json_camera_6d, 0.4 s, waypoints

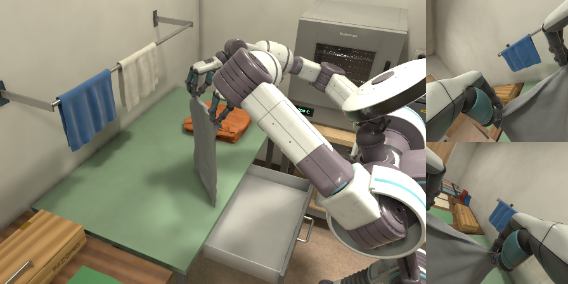R -78 -209 1526, -37 84 40, -84 -12 -52, 1, tips 21 39 153, 29 62 155, 8 60 154. L 12 -87 1358, -38 83 41, 86 15 49, 0, tips 20 -46 153, 30 -63 155, 6 -62 154. Base. Camera 1938, 1 -82 -57
{"right": {"position": [-0.078, -0.209, 1.526], "rotation": [0.389, 0.534, -0.751, -0.842, -0.124, -0.525], "gripper": 0.001, "thumb": [0.021, 0.039, 0.153], "index": [0.029, 0.062, 0.155], "middle": [0.008, 0.060, 0.154]}, "left": {"position": [0.012, -0.087, 1.358], "rotation": [-0.340, -0.542, 0.768, 0.859, 0.153, 0.488], "gripper": 0.000, "thumb": [0.020, -0.046, 0.153], "index": [0.030, -0.063, 0.155], "middle": [0.006, -0.062, 0.154]}, "base": [0.000, 0.000, 0.000]}

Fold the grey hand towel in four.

{"right": {"position": [-0.123, -0.170, 1.530], "rotation": [0.389, 0.534, -0.751, -0.835, -0.140, -0.532], "gripper": 0.000, "thumb": [0.025, 0.072, 0.141], "index": [0.028, 0.041, 0.145], "middle": [0.007, 0.051, 0.149]}, "left": {"position": [-0.034, -0.048, 1.363], "rotation": [-0.346, -0.536, 0.770, 0.854, 0.160, 0.495], "gripper": 0.000, "thumb": [0.025, -0.077, 0.140], "index": [0.028, -0.042, 0.145], "middle": [0.007, -0.053, 0.149]}, "base": [0.000, 0.000, 0.000]}
